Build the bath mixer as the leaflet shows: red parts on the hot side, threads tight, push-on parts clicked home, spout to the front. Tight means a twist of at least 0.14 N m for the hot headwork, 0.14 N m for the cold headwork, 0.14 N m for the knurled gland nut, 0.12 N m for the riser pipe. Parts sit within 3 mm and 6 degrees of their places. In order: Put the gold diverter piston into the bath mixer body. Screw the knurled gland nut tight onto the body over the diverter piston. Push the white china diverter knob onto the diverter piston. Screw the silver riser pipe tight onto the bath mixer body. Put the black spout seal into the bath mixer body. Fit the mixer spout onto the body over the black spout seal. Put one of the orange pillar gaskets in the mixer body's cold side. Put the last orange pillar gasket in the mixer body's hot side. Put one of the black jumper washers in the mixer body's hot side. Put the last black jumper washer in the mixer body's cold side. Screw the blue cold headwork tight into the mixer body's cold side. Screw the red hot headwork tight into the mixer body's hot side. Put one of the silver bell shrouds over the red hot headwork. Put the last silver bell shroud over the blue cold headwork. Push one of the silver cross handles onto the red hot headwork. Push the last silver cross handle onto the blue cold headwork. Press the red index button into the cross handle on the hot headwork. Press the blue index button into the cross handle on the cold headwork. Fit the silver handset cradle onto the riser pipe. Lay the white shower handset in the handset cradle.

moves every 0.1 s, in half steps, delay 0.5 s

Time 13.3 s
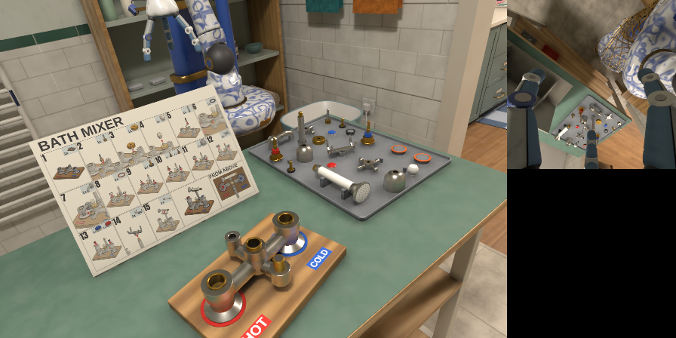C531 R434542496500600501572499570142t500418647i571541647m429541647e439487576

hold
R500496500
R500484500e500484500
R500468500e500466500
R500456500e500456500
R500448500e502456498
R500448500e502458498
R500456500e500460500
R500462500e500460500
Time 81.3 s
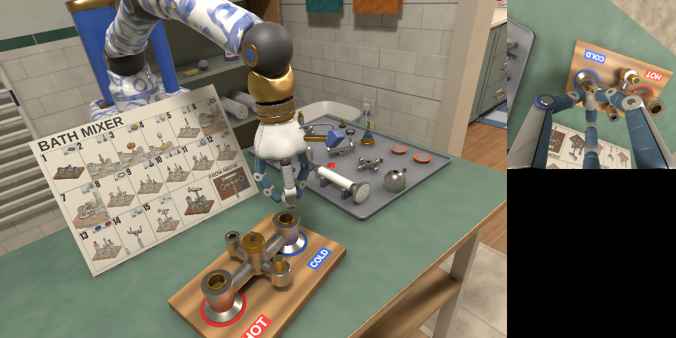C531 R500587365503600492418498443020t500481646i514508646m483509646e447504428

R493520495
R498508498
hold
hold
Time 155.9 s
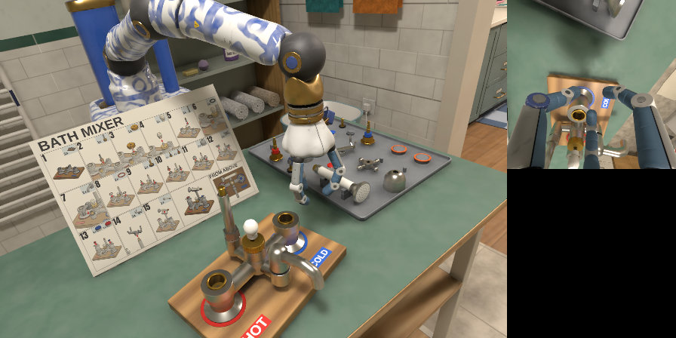C531 R514595379501600498543498410040t500472646i524514646m476514646e449512425

B500502500
B500509500
B500519500
R503500504 B500528500
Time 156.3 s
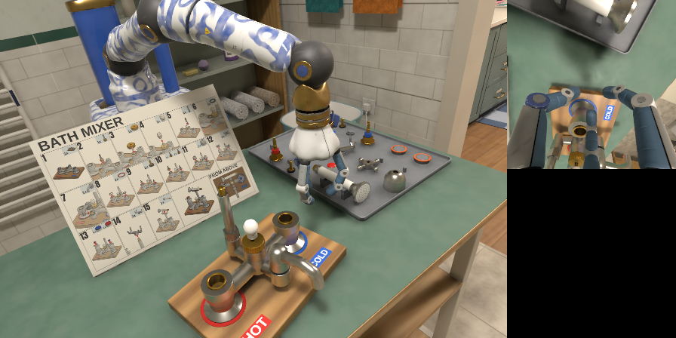C531 R517599383500600500543500410040t500472646i524514646m476514646e451514426

B500536501
B500542501
B500545500
B499548500
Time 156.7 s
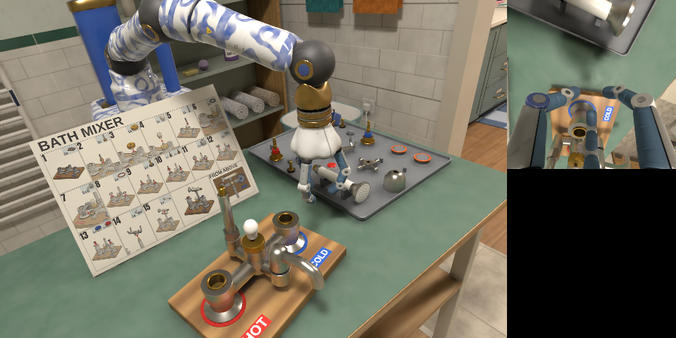C531 R518599384500600500543500410040t500472646i524514646m476514646e452514427

B499548501
B500545501
B500541500
B500533500
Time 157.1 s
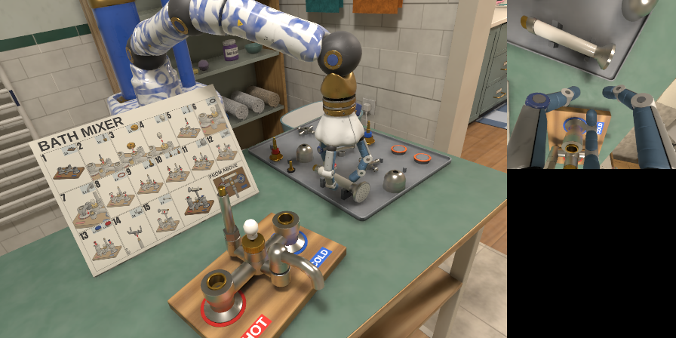C531 R532599394500600500543500410040t500472646i524514646m476514646e465514435

B500525500
B500516500
hold
hold
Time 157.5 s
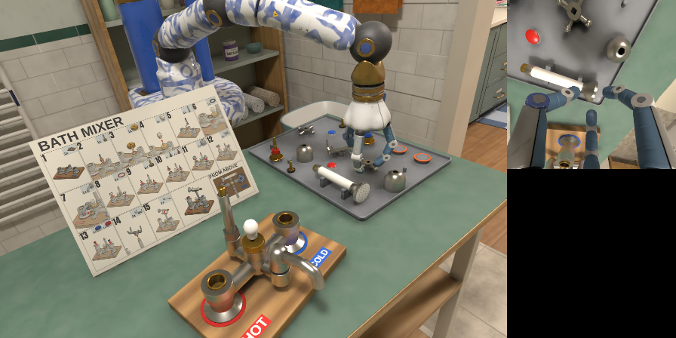C531 R549599405500600500543500410040t500472646i524514646m476514646e482514447

hold
hold
R517504523t500498500i502501500m499501500
R534512548t500493500i507504500m494503500
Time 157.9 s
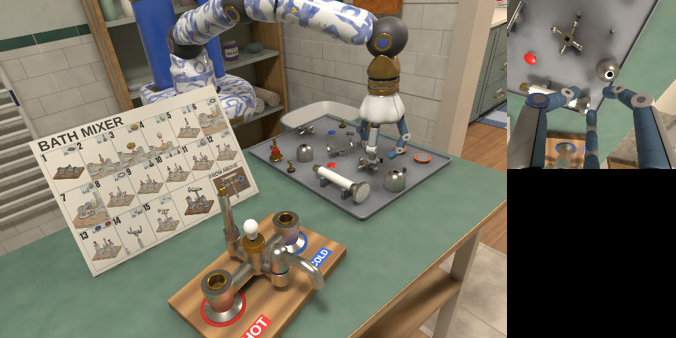C531 R557599411500600500543500410040t500472646i524514646m476514646e491514453

R552518573
R564524591500502500500
R570526600i502501500
R570528600
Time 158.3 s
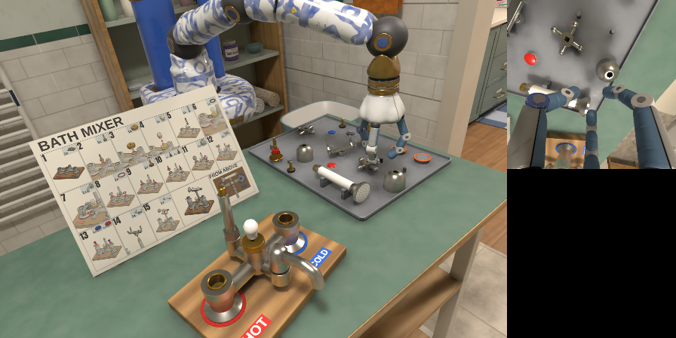C531 R557599411500600500543500410040t500472646i524514646m476514646e491514453

R567528594500502500500
R561530585
R546532566
R529530539
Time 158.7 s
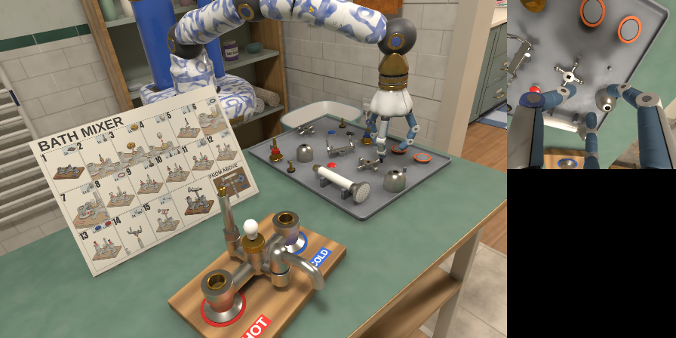C531 R569603428500600500542500409053t500466646i530518646m470517646e498515459

R512518518
R503508505
hold
hold
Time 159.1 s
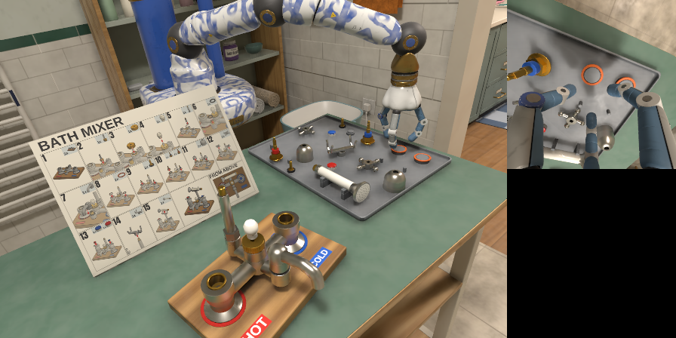C531 R583610447499600500541500409054t500465646i530518646m470517646e509521470

R500498500
hold
hold
R502498502
hold
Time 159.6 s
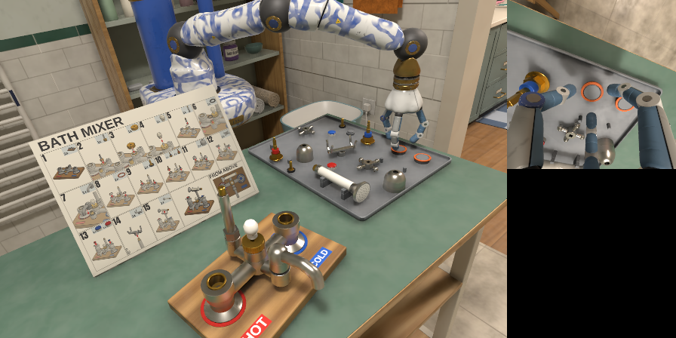C531 R585613451500600500541500409054t500465646i530518646m470517646e512525473

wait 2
R498514498
R495528497
R497530496
R500524498
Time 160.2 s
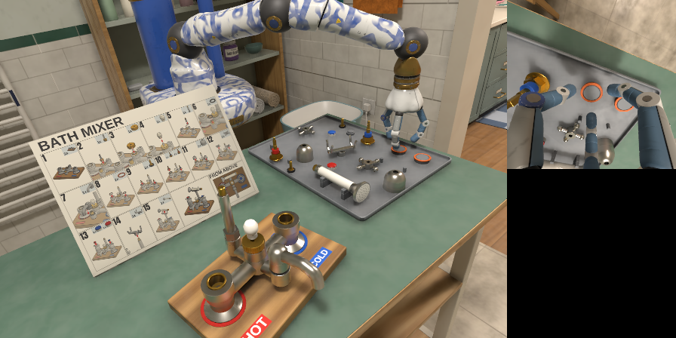C531 R586613451500600500541500409054t500465646i530518646m470517646e512525473

R500512500
hold
hold
Rt500502500i498499500m502499500
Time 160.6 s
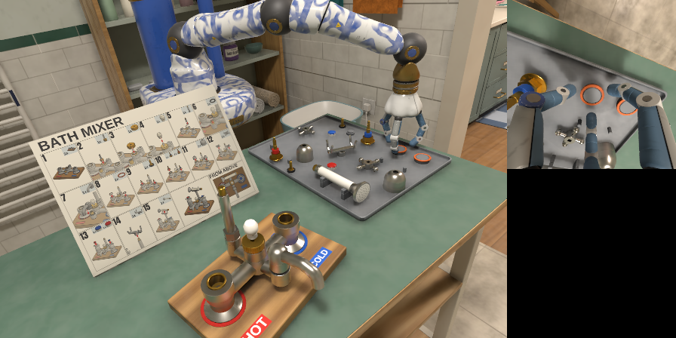C531 R585617450500600500541500409054t500465646i530518646m470517646e512526473

Rt500504500i496498500m504498500
Rt500504500
Rt500504500i496498500m504498500
Rt500504500i496498500m504498500
Rt500504500i496498500m504498500
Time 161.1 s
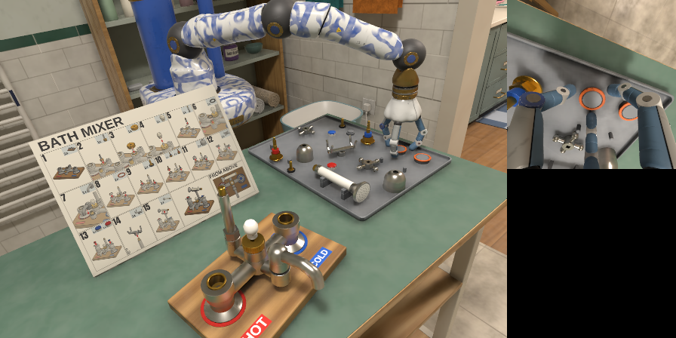C531 R585619450500600500541500409054t500465646i530518646m470517646e513529473

Rt500501500i499499500m501500500
Rt500501500i499499500m501499500
hold
hold
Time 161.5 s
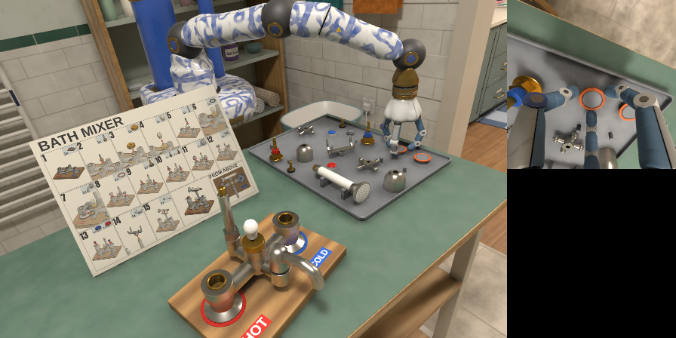C531 R585619450500600500541500409045t500470646i526515646m474515646e512528473

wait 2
R500498500
R500488500
R500476500
R500470500i499499500
R500474500e492488493
R498486500
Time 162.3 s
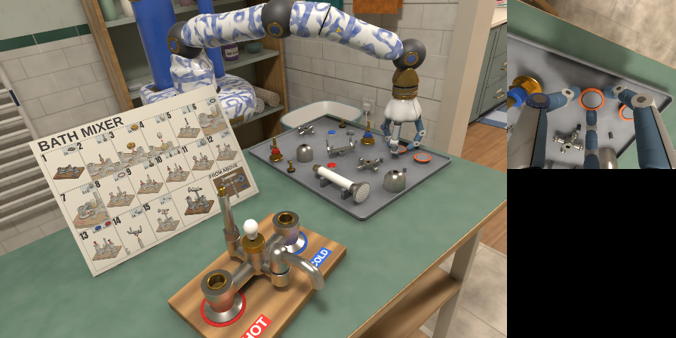C531 R585619450500600500541500409039t500473646i524514646m476514646e513528473

Rt500501500m501500500
R500498500
hold
R497498496m501499500
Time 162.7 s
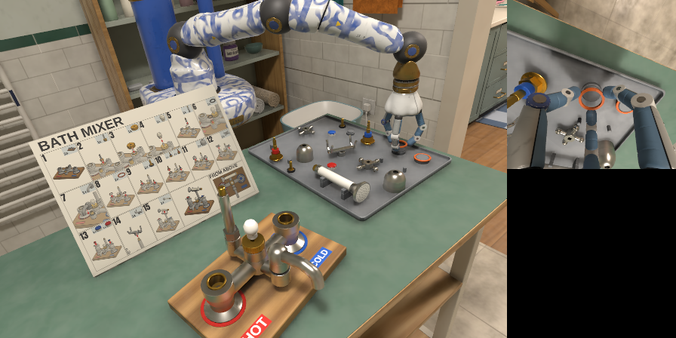C531 R585614450500600500541500409039t500473646i524514646m476514646e512526473

R480494482t500501500i499499500
R459490461
R441484443
R428480429t500501500i498499500m501499500
